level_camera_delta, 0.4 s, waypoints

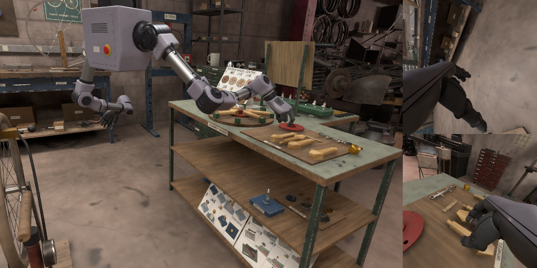R 421 338 1189, 26 93 24, 69 0 -73, 34, tips 15 22 124, 23 72 125, 5 72 125, -11 40 66, -27 37 59. L -613 565 1663, -34 85 -40, 62 -12 -78, 96, tips 15 12 123, 26 -105 124, 5 -106 125, -16 -106 122, -40 -102 103. Base. Camera 1232, 1 33 94, 100 -4 0

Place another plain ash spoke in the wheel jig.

R502536479506524492499t500500500i500500500m500500500r500500500l500500500 L500500500
